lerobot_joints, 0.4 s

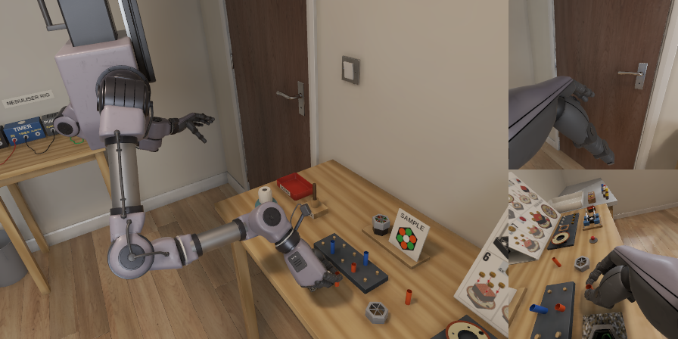R joints -19 33 108 -10 -65 137, 424 -510 68, 69 8 -72, -13 -97 -22, 0, tips 15 36 124, 21 55 126, 5 44 65, -12 41 58, -27 39 53. L joints -57 21 129 -75 -34 142, 288 328 159, 75 -15 -65, -48 -79 -38, 96, tips 15 12 123, 26 -105 124, 5 -106 125, -16 -106 122, -40 -102 103. Torso joints 563. Base. Camera 106 -1078 753, 22 84 -50, 95 -30 -10
{"right_j1.pos": -18.7, "right_j2.pos": 33.2, "right_j3.pos": 108.5, "right_j4.pos": -9.6, "right_j5.pos": -65.5, "right_j6.pos": 136.8, "right_grip.pos": 0, "right_thumb_x.pos": 14.7, "right_thumb_y.pos": 35.5, "right_thumb_z.pos": 124.1, "right_index_x.pos": 21.1, "right_index_y.pos": 55.0, "right_index_z.pos": 125.5, "right_middle_x.pos": 5.0, "right_middle_y.pos": 43.7, "right_middle_z.pos": 65.3, "right_ring_x.pos": -11.6, "right_ring_y.pos": 41.3, "right_ring_z.pos": 58.2, "right_little_x.pos": -27.4, "right_little_y.pos": 38.5, "right_little_z.pos": 53.3, "left_j1.pos": -56.7, "left_j2.pos": 21.3, "left_j3.pos": 129.4, "left_j4.pos": -75.2, "left_j5.pos": -34.4, "left_j6.pos": 142.3, "left_grip.pos": 100, "left_thumb_x.pos": 15.0, "left_thumb_y.pos": 12.0, "left_thumb_z.pos": 123.1, "left_index_x.pos": 25.9, "left_index_y.pos": -105.4, "left_index_z.pos": 124.4, "left_middle_x.pos": 5.0, "left_middle_y.pos": -106.2, "left_middle_z.pos": 125.3, "left_ring_x.pos": -16.1, "left_ring_y.pos": -106.4, "left_ring_z.pos": 121.7, "left_little_x.pos": -39.7, "left_little_y.pos": -102.0, "left_little_z.pos": 103.2, "t1.pos": 563.1, "forward.pos": 0.0, "left.pos": 0.0, "turn_left.pos": 0.0}

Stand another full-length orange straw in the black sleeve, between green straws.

{"right_j1.pos": -23.4, "right_j2.pos": 26.1, "right_j3.pos": 122.8, "right_j4.pos": -17.7, "right_j5.pos": -81.7, "right_j6.pos": 140.9, "right_grip.pos": 1, "right_thumb_x.pos": 15.8, "right_thumb_y.pos": 41.6, "right_thumb_z.pos": 122.4, "right_index_x.pos": 21.2, "right_index_y.pos": 49.0, "right_index_z.pos": 123.5, "right_middle_x.pos": 5.0, "right_middle_y.pos": 43.7, "right_middle_z.pos": 65.2, "right_ring_x.pos": -11.5, "right_ring_y.pos": 41.3, "right_ring_z.pos": 58.1, "right_little_x.pos": -27.1, "right_little_y.pos": 38.6, "right_little_z.pos": 53.2, "left_j1.pos": -56.6, "left_j2.pos": 21.1, "left_j3.pos": 129.4, "left_j4.pos": -75.2, "left_j5.pos": -34.2, "left_j6.pos": 142.1, "left_grip.pos": 100, "left_thumb_x.pos": 15.0, "left_thumb_y.pos": 11.9, "left_thumb_z.pos": 123.1, "left_index_x.pos": 25.9, "left_index_y.pos": -105.4, "left_index_z.pos": 124.4, "left_middle_x.pos": 5.0, "left_middle_y.pos": -106.2, "left_middle_z.pos": 125.3, "left_ring_x.pos": -16.1, "left_ring_y.pos": -106.4, "left_ring_z.pos": 121.7, "left_little_x.pos": -39.7, "left_little_y.pos": -102.0, "left_little_z.pos": 103.2, "t1.pos": 563.1, "forward.pos": 0.0, "left.pos": -0.1, "turn_left.pos": 0.0}
